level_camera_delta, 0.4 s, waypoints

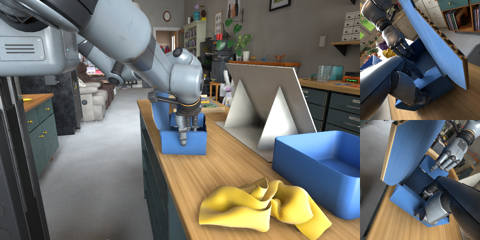R 11 248 650, 1 100 1, 6 -1 100, 3, tips 17 37 123, 24 56 124, 6 56 123, -13 56 120. L 22 228 848, 0 100 -1, 4 1 100, 21, tips 21 -24 125, 27 -80 125, 6 -44 75, -13 -40 67. Base. Camera 1096, 0 27 96, 100 1 0

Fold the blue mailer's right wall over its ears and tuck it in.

R500507498499500501497t507536481i498477488m500490496r500495498 L501501500500500500482t501489497i500500501m500500500r500500500 B500500500
